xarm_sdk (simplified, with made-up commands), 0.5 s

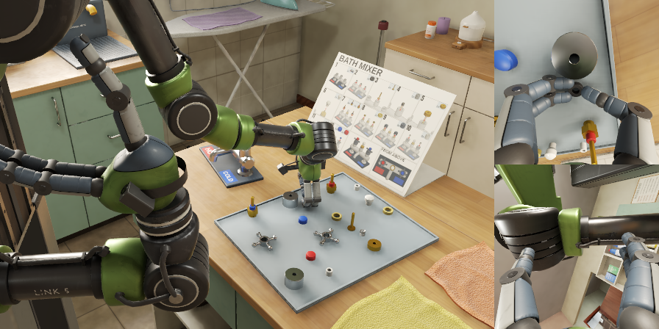R 76 -220 1464, -72 3 69, -69 2 -72, 126, tips 0 -75 146, 12 74 147, -12 74 147. L 501 412 866, 0 0 -100, -5 100 0, 10, tips 0 15 128, 12 -12 131, -12 -13 130. Base. Camera 220 -660 1666, 10 84 -53, 99 -11 0
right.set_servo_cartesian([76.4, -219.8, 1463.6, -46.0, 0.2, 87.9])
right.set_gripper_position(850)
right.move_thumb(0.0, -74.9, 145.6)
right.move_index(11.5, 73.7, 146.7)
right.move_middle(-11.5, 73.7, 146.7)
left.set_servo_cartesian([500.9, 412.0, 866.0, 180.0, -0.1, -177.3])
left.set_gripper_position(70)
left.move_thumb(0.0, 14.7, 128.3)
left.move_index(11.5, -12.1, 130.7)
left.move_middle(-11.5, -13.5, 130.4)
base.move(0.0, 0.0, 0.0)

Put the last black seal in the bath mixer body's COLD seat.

right.set_servo_cartesian([76.9, -219.6, 1463.6, -46.0, 0.2, 87.9])
right.move_index(11.5, 73.6, 146.8)
right.move_middle(-11.5, 73.6, 146.8)
left.set_servo_cartesian([495.0, 419.2, 913.2, 179.9, -0.1, -177.3])
left.set_gripper_position(0)
left.move_thumb(0.0, 11.1, 126.4)
left.move_index(11.5, -8.7, 128.6)
left.move_middle(-11.5, -10.0, 128.7)
base.move(-0.2, 0.1, 0.0)
